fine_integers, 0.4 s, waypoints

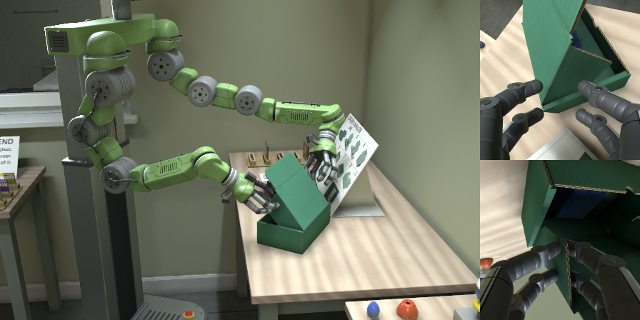R 563 -131 921, 72 32 -61, -18 94 27, 0, tips 18 -6 144, 18 8 148, -18 7 145, -18 -9 146. L 664 104 921, -8 -69 -72, -78 49 -38, 38, tips 19 27 147, 18 -27 147, -18 -27 146, -18 27 147. Base. Camera 896 -1545 1599, -28 90 -34, 96 29 -2
56315,-13106,92053,-694,22595,4168,0,1827,-564,14441,1842,770,14804,-1842,736,14542,-1842,-891,14617,66450,10406,92101,10938,-23580,8896,3798,1881,2688,14674,1842,-2710,14653,-1842,-2680,14638,-1842,2711,14652,0,0,0

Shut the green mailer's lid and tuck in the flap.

56367,-13022,91966,-695,22629,4252,0,1827,31,14243,1842,-1126,13784,-1842,-1065,13543,-1842,494,14027,66374,9965,92301,10948,-23590,8928,3887,1883,2657,14663,1842,-2764,14639,-1842,-2658,14647,-1842,2681,14679,16,61,-1
